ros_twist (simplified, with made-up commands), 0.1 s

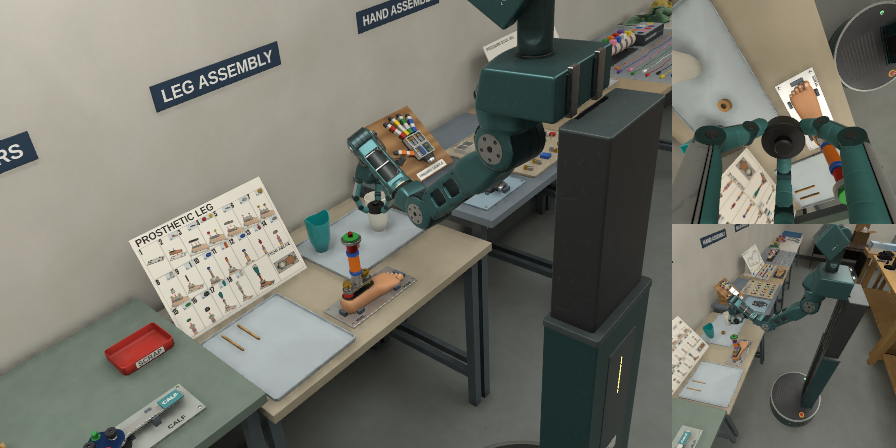R 602 -136 244, 1 -1 -100, -53 85 -1, 42, tips 0 -30 151, 25 14 152, -25 15 152. Base. Camera -530 983 1119, 66 -56 -50, -70 -70 -14

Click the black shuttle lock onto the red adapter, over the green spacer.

twist: {linear: {x: -0.044, y: 0.197, z: 0.082}, angular: {x: -0.02, y: 0.03, z: 0.12}}
gripper: {position: 0.027}
thumb: {thumb_x: 0.000, thumb_y: 0.000, thumb_z: 0.000}
index: {index_x: 0.000, index_y: 0.000, index_z: 0.000}
middle: {middle_x: 0.000, middle_y: 0.000, middle_z: -0.010}
cmd_vel: {linear: {x: 0.000, y: 0.000}, angular: {z: 0.00}}
